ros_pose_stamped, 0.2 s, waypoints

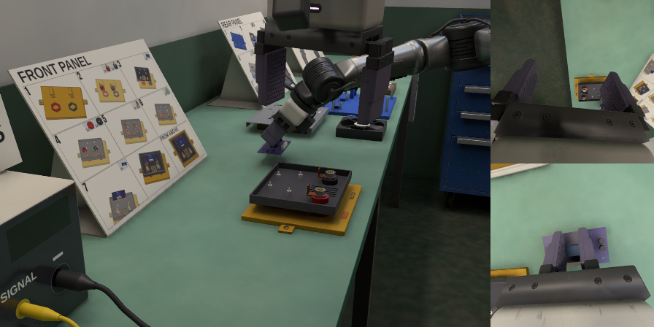R 600 -527 59, 62 -15 -77, -24 -97 -1, 21. L 547 114 294, 1 -5 -100, 87 -49 4, 94. Camera 585 619 410, 6 -94 -34, -100 -7 0
right_pose: {position: {x: 0.5997, y: -0.5273, z: 0.0589}, orientation: {x: 0.933, y: -0.117, z: 0.337, w: 0.037}}
right_gripper: {position: 0.0207}
left_pose: {position: {x: 0.5470, y: 0.1138, z: 0.2942}, orientation: {x: 0.863, y: 0.504, z: -0.007, w: 0.025}}
left_gripper: {position: 0.0940}

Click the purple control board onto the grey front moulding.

right_pose: {position: {x: 0.5978, y: -0.5005, z: 0.0799}, orientation: {x: 0.935, y: -0.119, z: 0.333, w: 0.038}}
right_gripper: {position: 0.0002}
left_pose: {position: {x: 0.5471, y: 0.1137, z: 0.2943}, orientation: {x: 0.860, y: 0.509, z: -0.007, w: 0.025}}
